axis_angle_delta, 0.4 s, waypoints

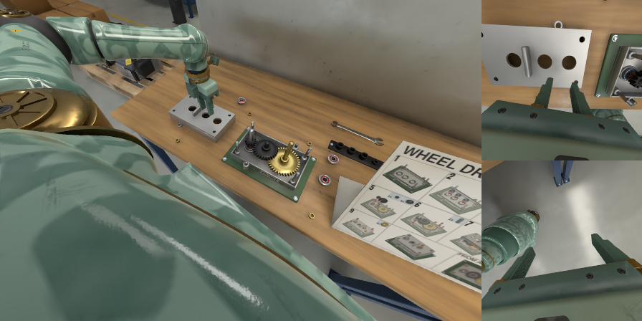R 120 -526 130, 0 -1 -100, 1 -100 1, 110. L 377 434 121, 0 -1 -100, -5 -100 1, 34. Base. Head 40 60. Camera 106 43 539, 38 32 -87, 64 -77 0

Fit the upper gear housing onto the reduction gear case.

right position: 0.0 0.0 0.0
left position: 1.7 7.8 -1.3; rotation: 0.04 0.00 1.00 9.1
base: 0.0 0.0 0.0
